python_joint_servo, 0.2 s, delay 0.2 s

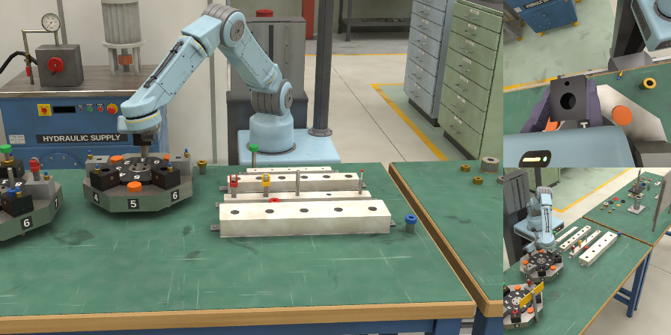R joints 28 43 -15 86 -67 121 -76, 358 -351 141, -85 0 -53, 0 100 0, 48. Torso joints 482. Base. Camera 1800 -152 655, -91 5 -40, 5 100 0
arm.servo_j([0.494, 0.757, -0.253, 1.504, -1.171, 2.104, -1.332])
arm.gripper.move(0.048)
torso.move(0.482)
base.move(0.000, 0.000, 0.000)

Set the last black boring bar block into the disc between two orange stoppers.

arm.servo_j([0.495, 0.765, -0.250, 1.510, -1.165, 2.088, -1.309])
arm.gripper.move(0.035)
